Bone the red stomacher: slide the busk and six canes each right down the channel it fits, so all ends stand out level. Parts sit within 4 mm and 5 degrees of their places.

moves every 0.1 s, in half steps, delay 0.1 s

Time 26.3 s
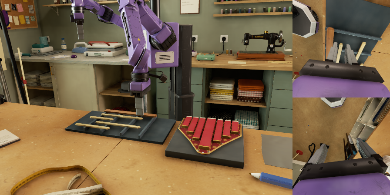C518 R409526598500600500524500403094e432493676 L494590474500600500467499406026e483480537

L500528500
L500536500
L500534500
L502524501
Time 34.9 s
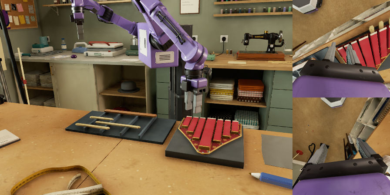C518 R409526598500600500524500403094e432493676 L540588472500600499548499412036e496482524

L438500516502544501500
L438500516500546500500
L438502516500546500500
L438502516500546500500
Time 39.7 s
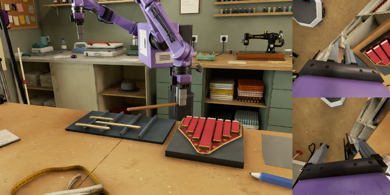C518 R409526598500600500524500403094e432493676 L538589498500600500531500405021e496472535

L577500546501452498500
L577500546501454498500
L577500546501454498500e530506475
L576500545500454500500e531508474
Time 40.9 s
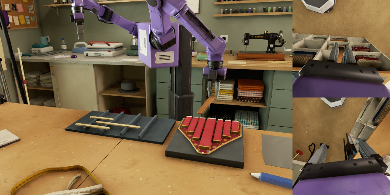C518 R409526598500600500524500403094e432493676 L577590521499600500592500461021e514480519

L517532494
L501520482498494499500
L492508477
L489502478
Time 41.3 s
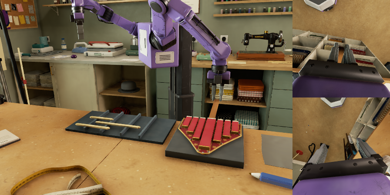C518 R409526598500600500524500403094e432493676 L579595519500600500594500466021e516484516

L495500484
L498500492500500500500
hold
hold
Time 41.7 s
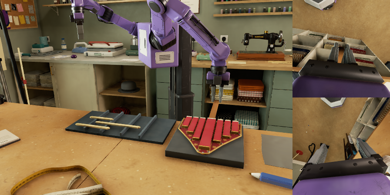C518 R409526598500600500524500403094e432493676 L578595517500600500594500467021e516484516

hold
L493498480
L483500456
L474500428
L469500409
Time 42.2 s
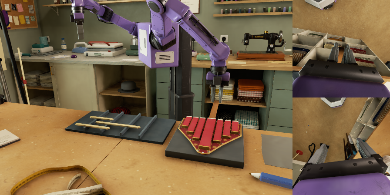C518 R409526598500600500524500403094e432493676 L577595512500600500594500467021e514484516

L463500399
L463500394e476516493
L463500394
L462500396
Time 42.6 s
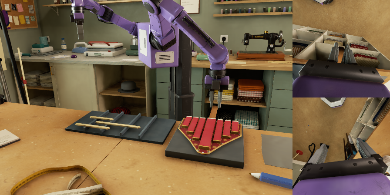C518 R409526598500600500524500403094e432493676 L571595495500600500594500467021e510486515

L460500395
L464498397
L466498410
L473500425
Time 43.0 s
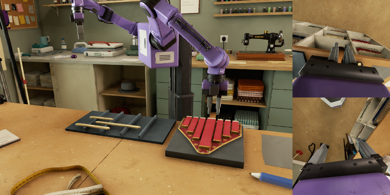C518 R409526598500600500524500403094e432493676 L564595477500600500594500467021e508489513

L479500447
L487498465
L494498483
hold
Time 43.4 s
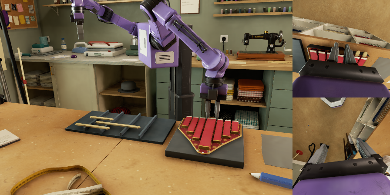C518 R409526598500600500524500403094e432493676 L561595468500600500594500467021e509491512

hold
hold
hold
L499500497500500500510
L499500497500500500504
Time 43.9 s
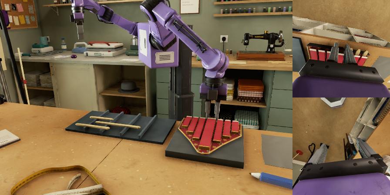C518 R409526598500600500524500403094e432493676 L561595467500600500594500467021e509491512

hold
hold
L501486503
L502464508e486486513
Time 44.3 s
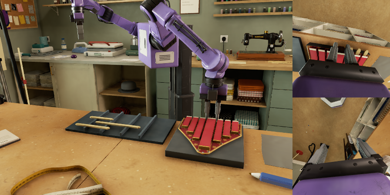C518 R409526598500600500524500403094e432493676 L561595467500600500594500467025e509491512

L489450508500508500500e478478520
L469456503500522500500e471476523
L447472496500536500500e468480524
L435488489500542500500
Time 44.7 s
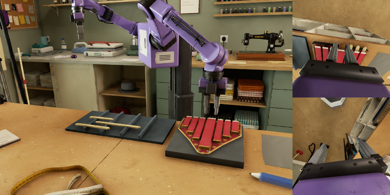C518 R409526598500600500524500403094e432493676 L558588468500600500591500460025e504488516

L430498486500546500500
L430502486500546500500
L430504486500546500500
L429504488500544500500
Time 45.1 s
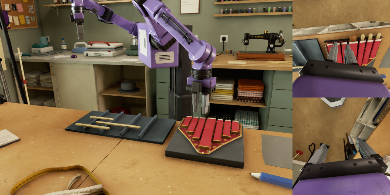C518 R409526598500600500524500403094e432493676 L546587465500600500577500436025e499486519

L429504488500544500500
L430502486500544500500e477498512
L430502486502546501500e478500511
L430502486502546501500e478502511
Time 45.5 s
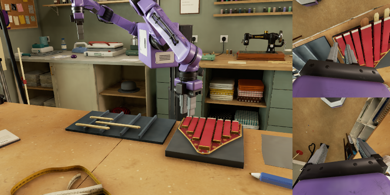C518 R409526598500600500524500403094e432493676 L534588463500600500557500418025e495485521

L430504486500546500500e481500510
L430504486499546502500e482500511
L430504486499546502500
L431504489500544500500
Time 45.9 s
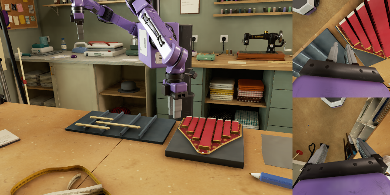C518 R409526598500600500524500403094e432493676 L521588460500600500532500405025e492485523

L430502486500544500500
L430502486500544500500
L430502486500546500500
L430504486500546500500
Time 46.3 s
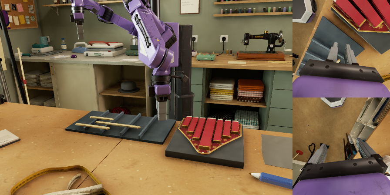C518 R409526598500600500524500403094e432493676 L509589458500600500506500400025e490486524

L430502486499544502500e483510502
L432504487499544502500
L440502489499540502500
L452502491500532500500
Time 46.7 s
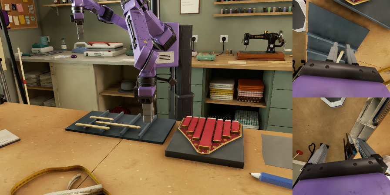C518 R409526598500600500524500403094e432493676 L497590455500600500479500402025e487488524

L468500496500520500500
L483500497500510500500
hold
hold
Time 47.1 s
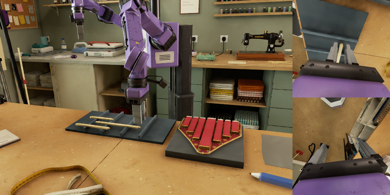C518 R409526598500600500524500403094e432493676 L492590454500600500467500406025e486489524

hold
L500514500
L502528501
L502538501
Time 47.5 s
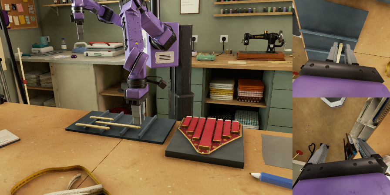C518 R409526598500600500524500403094e432493676 L492592454500600500467500406025e486490523

L503534499
L500522500
L500510500
hold
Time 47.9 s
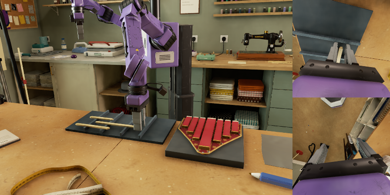C518 R409526598500600500524500403094e432493676 L492597454500600500467500406025e486492521

L500500500500500500475
hold
hold
hold
L500498500
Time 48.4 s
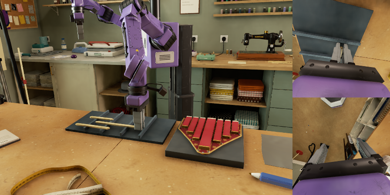C518 R409526598500600500524500403094e432493676 L492597454500600500467500406011e487492521

L500486500
L500470500
L501462503
L501464503e497486514
L499476502
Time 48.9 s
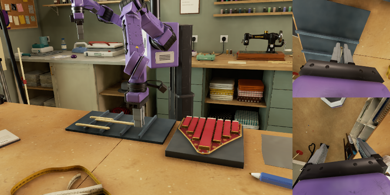C518 R409526598500600500524500403094e432493676 L492592454500600500467500406011e487489523

hold
hold
hold
hold
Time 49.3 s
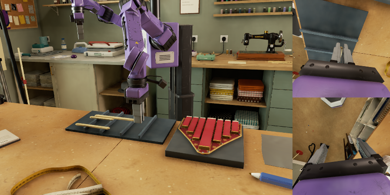C518 R409526598500600500524500403094e432493676 L492590454500600500467500406011e486489524

L516500512500492500500
L534500526500480500500
L554498542500468500500
L568498554500460500500
